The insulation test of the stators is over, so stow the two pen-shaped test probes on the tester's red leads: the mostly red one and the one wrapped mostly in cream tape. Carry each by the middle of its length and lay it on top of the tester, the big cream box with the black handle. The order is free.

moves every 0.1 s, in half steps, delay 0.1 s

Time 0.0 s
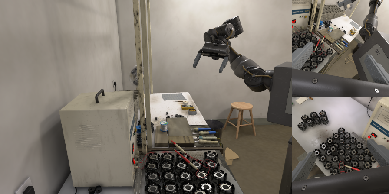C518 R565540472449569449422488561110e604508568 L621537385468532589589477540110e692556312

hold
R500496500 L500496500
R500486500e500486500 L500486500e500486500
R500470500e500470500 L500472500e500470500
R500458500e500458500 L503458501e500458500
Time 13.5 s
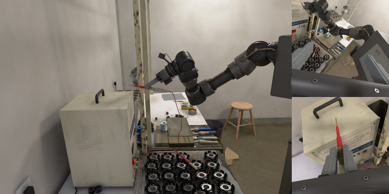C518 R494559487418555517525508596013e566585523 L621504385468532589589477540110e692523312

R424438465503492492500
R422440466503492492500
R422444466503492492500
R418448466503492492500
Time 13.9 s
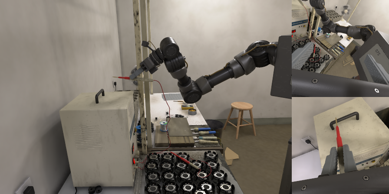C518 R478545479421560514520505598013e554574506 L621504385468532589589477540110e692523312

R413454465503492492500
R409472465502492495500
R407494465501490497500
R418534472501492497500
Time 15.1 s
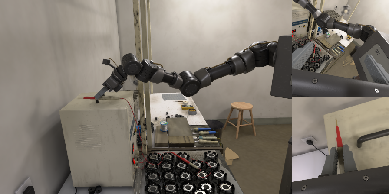C518 R440567467425565508510500599013e548560490 L621504385468532589589477540110e692523312

R498526501500500500518
R498512501
hold
hold
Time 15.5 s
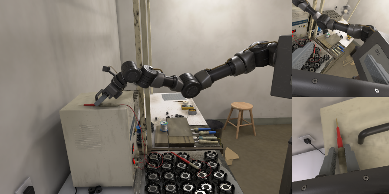C518 R439573467425565508510500599027e549562490 L621504385468532589589477540110e692523312

hold
hold
hold
hold
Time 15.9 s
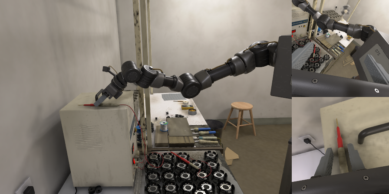C518 R439573467425565508510500599031e549562490 L621504385468532589589477540110e692523312

hold
hold
hold
hold
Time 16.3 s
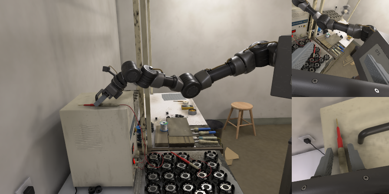C518 R439573467425565508510500599031e549562490 L621504385468532589589477540110e692523312

R508484499
R519468499
R537450501497500499500
R553442505497502499506
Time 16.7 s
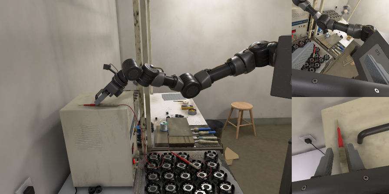C518 R441570467425565508510500599031e549563491 L621504385468532589589477540110e692523312

R576452509497506497500
R597470512493508494510
R606492514493510494500
R607510516494510496504
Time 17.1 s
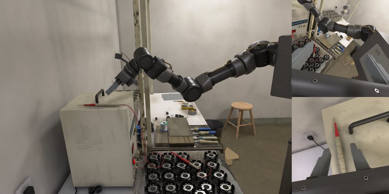C518 R457559468426567508514503599042e552570493 L621504385468532589589477540110e692523312

R603528518492510497500
R600542519490510497503
R596556520490510497500
R590564521490510497500
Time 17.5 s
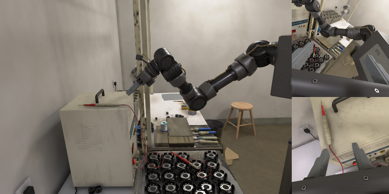C518 R480564472428568509521509597049e560584498 L621504385468532589589477540110e692523312

R586572522492512497500
R582578522492512497503e561554562
R578582523492512497500e564548565
R574586525493512494500
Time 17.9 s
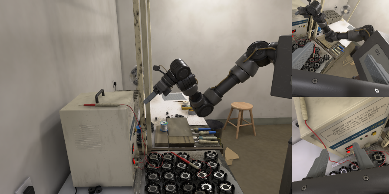C518 R498578477429570510528515595052e573597509 L621504385468532589589477540110e692523312

R571588524493514492500
R570590524494516490500
R567590523496516489500
R565592524497518488500
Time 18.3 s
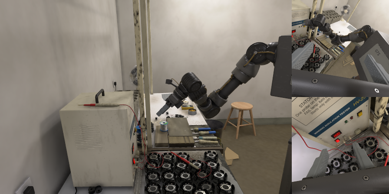C518 R513597482433573513538518591052e587606522 L621504385468532589589477540110e692523312

R563592525497520488500
R561592524497520486500
R561594524499522486500
R562594521500526485500
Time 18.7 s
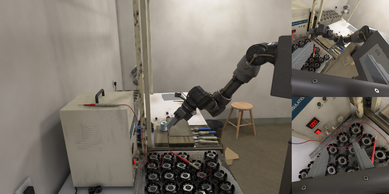C518 R527617487442579520552517584052e599608532 L621504385468532589589477540110e692523312

R561588519505528485500
R561584519507530484500
R551568516508528488500
R542548509509526490500
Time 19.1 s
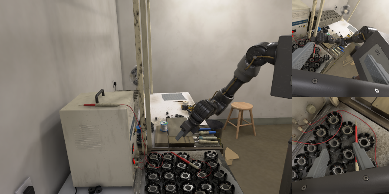C518 R540637492457584533570508571052e605608537 L621504385468532589589477540110e692523312

R528528506506518493500
R519516503504512494500
R511508502503506497500
hold
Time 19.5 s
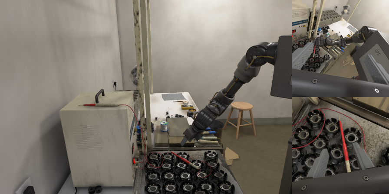C518 R547644494467584543580500560052e605609536 L621504385468532589589477540110e692523312

hold
hold
R497518503500500500484
R492538507503500501500
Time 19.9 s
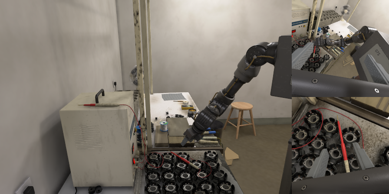C518 R548645494467584544580500560052e605609535 L621504385468532589589477540110e692523312

R490558513503500503500
R489568515503500503500
R488574518503500503500
R487572516503500503500
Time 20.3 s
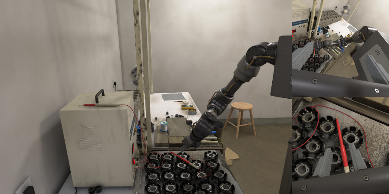C518 R545658497466582546580500559036e604608537 L621504385468532589589477540110e692523312

R492562512
R495550508
R496534506
R497522503
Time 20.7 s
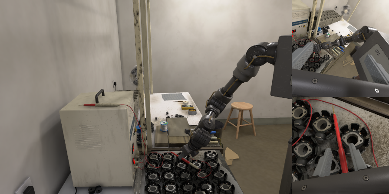C518 R544671499465581548581500559036e602607537 L621504385468532589589477540110e692523312

hold
R500504500
hold
R502500499500500500464
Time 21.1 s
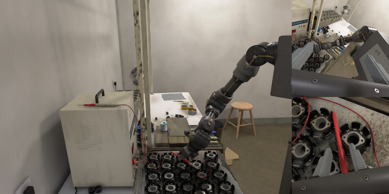C518 R543673500465581547580500559036e602607537 L621504385468532589589477540110e692523312

hold
hold
hold
hold
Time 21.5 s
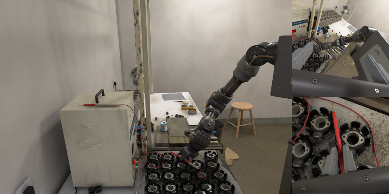C518 R543673499465581547580500559012e602607537 L621504385468532589589477540110e692523312

hold
R500492500
R500480500
R502462499500498500500
R503446497497496499500
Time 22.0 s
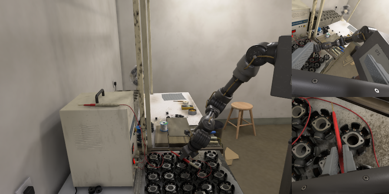C518 R543671499465581547580500559012e602607537 L621504385468532589589477540110e692523312

R502438495497494497500
R504436494497494497500e515502505
R504442494497494497500e510502505
R504458494497494497500
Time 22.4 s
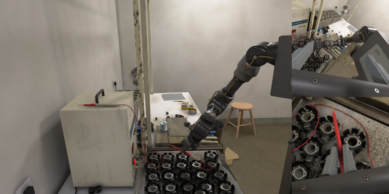C518 R544658498465583544578500563012e606608539 L621504385468532589589477540110e692523312

R503474497
hold
hold
hold
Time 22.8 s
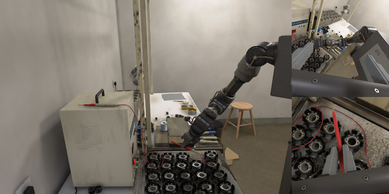C518 R545652497465584541576500565012e607608539 L621504385468532589589477540110e692523312

hold
R488478496499496503500
R474456493495494504500
R462436491494492507500
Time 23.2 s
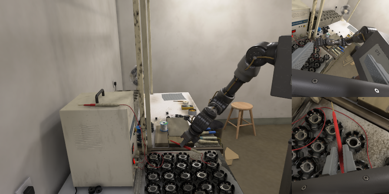C518 R543649497463584540575501566012e607608539 L621504385468532589589477540110e692523312

R458422491494488511500
R453408490492486514500
R451402491493486516500
R453400490494488517500
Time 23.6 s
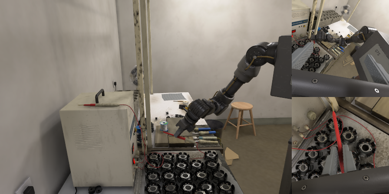C518 R533631495453583532568511572012e605608537 L621504385468532589589477540110e692523312

R456398491495488519500
R458396491495488521500
R458394493496490523500
R459394494496492523500
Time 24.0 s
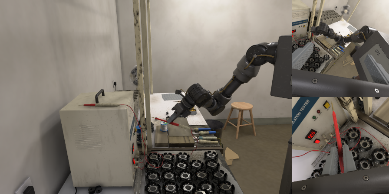C518 R524609493439576524559524577012e598607534 L621504385468532589589477540110e692523312

R460396496497494520500
R456396498501496519500
R451400500502498516500
R441406504504500511500
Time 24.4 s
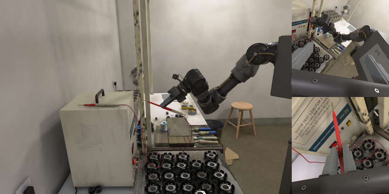C518 R514586492427566520551532579012e588602530 L621504385468532589589477540110e692523312

R432418507505504507500
R418432510506506500500
R408448512505508492500
R406460511506508487500
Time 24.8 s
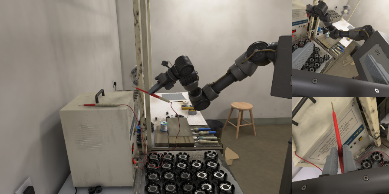C518 R498569494427564525554530579012e572593523 L621504385468532589589477540110e692523312

R402466513508508482500
R403474514508510477500
R401478517508510476500
R404488518507508474500
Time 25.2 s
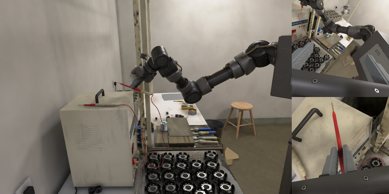C518 R477563497440572534563517576012e558578513 L621504385468532589589477540110e692523312

R405498520506508472500
R414516523505506479500
R425532523504502488500
R448542516502500495500
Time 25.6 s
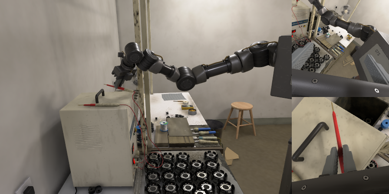C518 R457564502456580540569501572012e547557504 L621504385468532589589477540110e692523312

R471544509
R486538503
R496528501500500500520
R500516500
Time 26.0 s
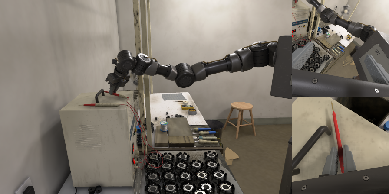C518 R451572505457581541569500572012e545552503 L621504385468532589589477540110e692523312

hold
hold
hold
hold
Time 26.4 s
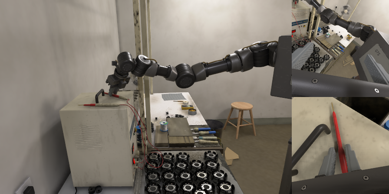C518 R451574504458581541569500572028e546553503 L621504385468532589589477540110e692523312

hold
hold
hold
hold
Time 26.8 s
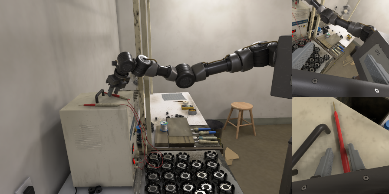C518 R451574504458581541569500572032e546553503 L621504385468532589589477540110e692523312

hold
hold
hold
hold
